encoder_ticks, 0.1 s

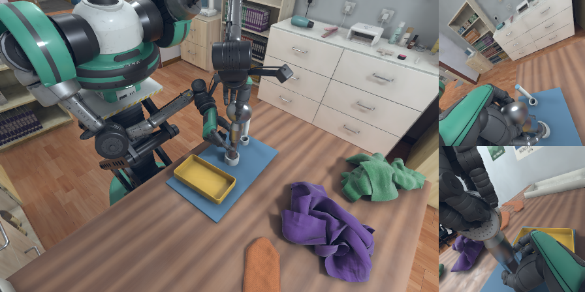R joints 28 -7 -65 97 -53 -106 143, 468 81 88, 83 21 -52, 25 -97 0, 18, tips 15 24 124, 16 71 126, 6 45 63, -10 43 56, -22 42 51. L joints 134 5 -127 80 126 -106 169, 472 83 213, 0 0 -100, 40 -92 0, 24, tips 16 -26 124, 23 -65 126, 5 -65 125, -12 -64 122, -28 -60 109. Torso joints 228. Base. Camera 730 -357 579, -42 57 -71, 78 62 4
2372,1964,1304,3156,1444,847,3671,18,15,24,124,16,71,126,6,45,63,-10,43,56,-22,42,51,3572,2110,602,2963,3483,839,3965,24,16,-26,124,23,-65,126,5,-65,125,-12,-64,122,-28,-60,109,228,0,0,2048

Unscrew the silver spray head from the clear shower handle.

2394,2009,1281,3202,1493,854,3666,28,15,15,124,16,79,126,6,44,68,-10,42,58,-22,41,54,3599,2130,618,3043,3399,878,3851,10,19,-68,105,20,-40,116,5,-53,120,-12,-58,120,-28,-60,109,228,0,0,2048
